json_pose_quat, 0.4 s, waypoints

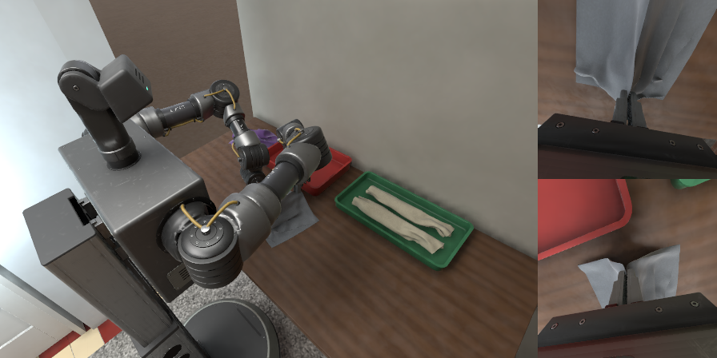R 570 7 911, 0 0 -100, -12 -99 0, 4. L 382 27 905, 1 1 -100, -12 -99 -1, 4. Base. Camera -20 -563 1755, 45 57 -68, 72 -68 -9
{"right": {"position": [0.570, 0.007, 0.911], "rotation": [0.002, -0.998, 0.060, -0.001], "gripper": 0.004}, "left": {"position": [0.382, 0.027, 0.905], "rotation": [0.003, -0.998, 0.060, -0.005], "gripper": 0.004}, "base": [0.000, 0.000, 0.000]}

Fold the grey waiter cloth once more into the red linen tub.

{"right": {"position": [0.571, 0.006, 0.939], "rotation": [0.002, -0.998, 0.059, 0.001], "gripper": 0.006}, "left": {"position": [0.382, 0.027, 0.935], "rotation": [0.004, -0.998, 0.060, -0.005], "gripper": 0.000}}
